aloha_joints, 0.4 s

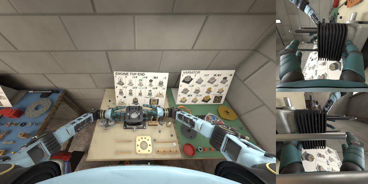R joints 31 31 -70 57 -17 68 48, 421 -43 923, 1 100 3, 0 -3 100, 112, tips 18 -67 131, 19 66 131, -19 66 131, -19 -66 131. L joints 23 35 -56 58 -27 75 52, 407 93 922, 0 -100 3, 0 -3 -100, 112, tips 19 66 131, 19 -66 131, -19 -66 131, -19 67 131. Torso joints 833. Base. Head 0 52. Camera 129 0 1526, 62 0 -79, 0 -100 0
[0.401, 0.608, -0.980, 1.015, -0.473, 1.313, 0.909, 1.00, 0.019, 0.066, 0.131, 0.019, -0.066, 0.131, -0.019, -0.066, 0.131, -0.019, 0.067, 0.131, 0.535, 0.549, -1.218, 0.995, -0.292, 1.191, 0.841, 1.00, 0.018, -0.067, 0.131, 0.019, 0.066, 0.131, -0.019, 0.066, 0.131, -0.019, -0.066, 0.131, 0.833, 0.000, 0.000, 0.000, -0.001, 0.901]

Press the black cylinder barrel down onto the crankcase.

[0.394, 0.635, -0.975, 1.069, -0.468, 1.292, 0.926, 1.00, 0.019, 0.066, 0.131, 0.019, -0.065, 0.131, -0.019, -0.065, 0.131, -0.019, 0.065, 0.131, 0.535, 0.576, -1.215, 1.049, -0.291, 1.166, 0.856, 1.00, 0.018, -0.066, 0.131, 0.019, 0.066, 0.131, -0.019, 0.065, 0.131, -0.019, -0.066, 0.131, 0.833, 0.000, 0.000, 0.000, -0.001, 0.901]
